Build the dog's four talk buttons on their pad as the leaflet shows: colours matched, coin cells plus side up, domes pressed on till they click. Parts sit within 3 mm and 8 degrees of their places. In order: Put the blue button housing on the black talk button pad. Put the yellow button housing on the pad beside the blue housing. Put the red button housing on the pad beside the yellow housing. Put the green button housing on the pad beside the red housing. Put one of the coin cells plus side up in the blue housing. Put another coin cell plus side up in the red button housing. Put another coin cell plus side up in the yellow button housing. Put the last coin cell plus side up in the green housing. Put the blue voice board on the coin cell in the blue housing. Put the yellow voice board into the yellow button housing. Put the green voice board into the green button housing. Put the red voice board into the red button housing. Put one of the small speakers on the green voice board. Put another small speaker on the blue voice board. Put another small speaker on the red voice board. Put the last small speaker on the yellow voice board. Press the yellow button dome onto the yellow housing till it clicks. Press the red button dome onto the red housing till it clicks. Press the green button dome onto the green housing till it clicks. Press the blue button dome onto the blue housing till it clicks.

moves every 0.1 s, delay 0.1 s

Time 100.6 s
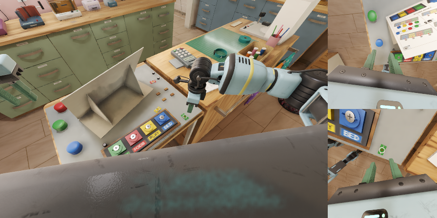C554 R534623341500600500527500596039e604561309 L392578312501600499590500543035e361542244 E491554

L469525515501481500500
L469525515501481501500
L469525515500482500500
L470525515500482500500
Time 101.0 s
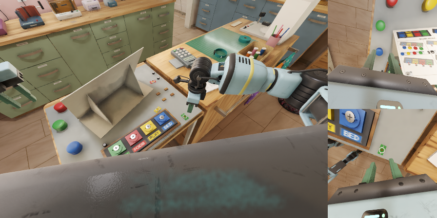C554 R534623341500600500527500596039e604561309 L378589319500600500575500567035e361546245 E491554

L470525515501482500500
L471524515501482500500
L472523513500483501500
L478519511500487501500
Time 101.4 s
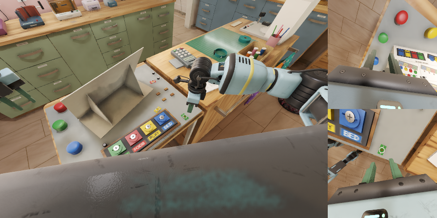C554 R534623341500600500527500596039e604561309 L365600325501600500553500585035e363549249 E491554

L485513508501493500500
L492507505
L497502502
hold
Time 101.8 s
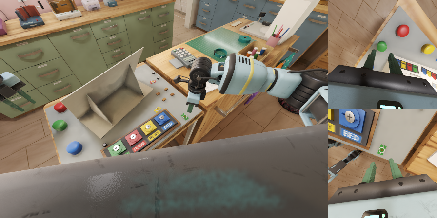C554 R534623341500600500527500596039e604561309 L359605328501600500545500589035e364550251 E491554

L500500500
hold
B502499497
B508495487
B516489473
